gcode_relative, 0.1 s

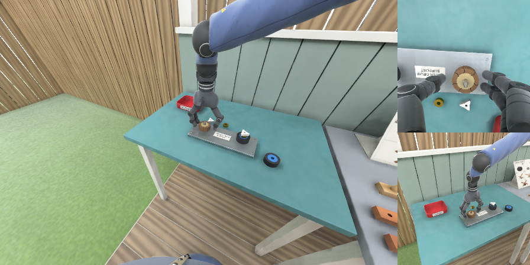R 652 89 61, 0 -1 -100, 26 97 -1, 78, tips 0 -51 176, 15 50 178, -15 50 178. Camera 138 15 454, 74 15 -65, 20 -98 0

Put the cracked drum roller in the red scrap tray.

G91 G1 X0.0 Y-0.1 Z0.0 A0.0 B0.0 C0.0 S65.1
M100 (thumb) 0.0 11.3 0.3
M100 (index) 0.0 -9.2 -0.2
M100 (middle) 0.0 -10.1 -0.2
